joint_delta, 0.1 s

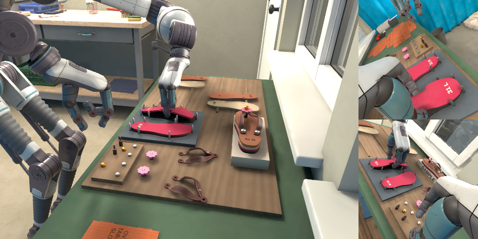R joints 80 93 -66 131 -105 41 -170, 533 -368 136, -1 0 -100, 85 53 0, 12, tips 22 35 153, 23 81 155, 8 55 93. L joints 95 32 -82 101 84 -54 -24, 649 -81 49, 0 -1 -100, -5 100 -1, 13, tips 22 -34 153, 24 -82 155, 9 -54 91. Torso joints 413. Base. Camera 880 -910 464, -21 86 -47, 97 23 0

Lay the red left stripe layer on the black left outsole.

R500500500500500500500501t500500500i500500500m500500500 L499500500500500501499502t500502500i500499500m499500500 B500500500
